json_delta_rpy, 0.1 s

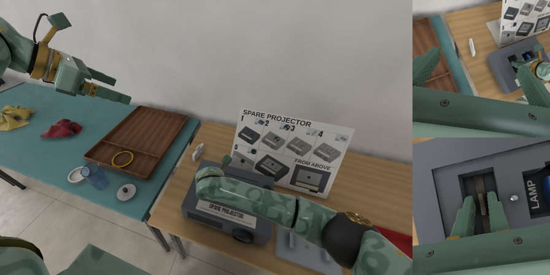R 447 95 102, 51 1 -86, 3 -100 0, 19. L 418 376 458, 63 -41 -65, -54 -84 1, 110. Base. Camera 126 28 671, 67 24 -70, 34 -94 0

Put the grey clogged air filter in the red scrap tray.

{"right": {"position": {"x": -0.4, "y": -0.2, "z": -1.9}}}
